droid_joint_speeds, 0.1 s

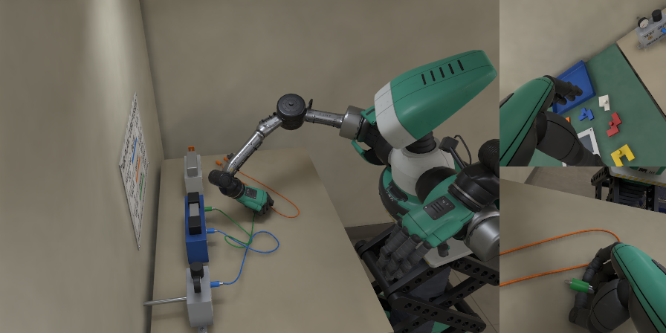R joints 116 35 -126 74 -52 104 60, 472 -274 -2, -15 -36 -92, -92 38 0, 6, tips 18 32 105, 18 62 106, 6 44 72, -10 40 65, -21 39 58. L joints 16 92 58 110 100 -111 24, 357 402 377, 0 0 -100, -100 0 0, 96, tips 15 12 123, 21 -106 124, 4 -106 125, -13 -107 122, -28 -104 102. Torso joints 156. Base. Camera 752 881 939, -18 -82 -54, -97 23 -3

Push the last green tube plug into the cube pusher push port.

[-0.01, 0.00, 0.00, 0.01, -0.01, -0.01, 0.00, 1.00, -0.005, -0.043, 0.017, -0.007, 0.045, 0.021, 0.000, 0.000, 0.000, 0.000, -0.002, 0.010, 0.000, 0.000, 0.000, 0.00, 0.00, 0.00, 0.00, 0.00, 0.00, 0.00, 0.00, 0.000, 0.000, 0.000, 0.000, 0.000, 0.000, 0.000, 0.000, 0.000, 0.000, 0.000, 0.000, 0.000, 0.000, 0.000, 0.000, 0.000, 0.000, 0.00]
